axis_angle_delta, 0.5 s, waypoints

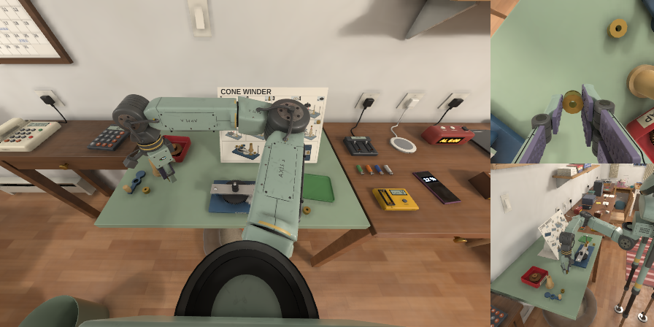R 577 272 80, 0 1 -100, 70 71 1, 22. Base. Head 1 49. Camera 234 1 542, 66 1 -75, 1 -100 0

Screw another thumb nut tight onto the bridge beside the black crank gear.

position: -1.7 -8.0 2.5; rotation: -0.01 0.00 1.00 48.9; gripper: 1.7
base: 0.0 0.0 0.0
head: -0.1 0.0
